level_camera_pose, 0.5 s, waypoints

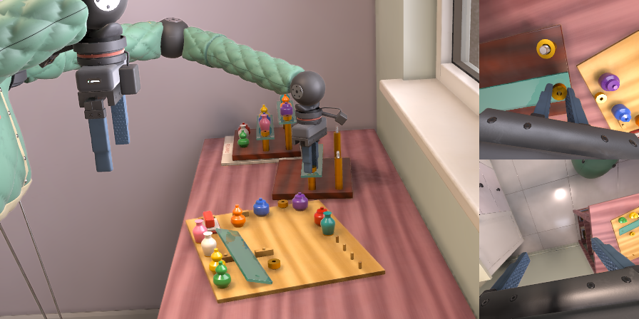R -194 283 944, 0 100 0, 4 0 100, 110. L 142 617 1774, 0 100 0, -53 0 -85, 24. Base. Camera 1463, -2 31 95, 100 7 0
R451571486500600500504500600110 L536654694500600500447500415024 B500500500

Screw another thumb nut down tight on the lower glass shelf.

L536654693500600500446500416037
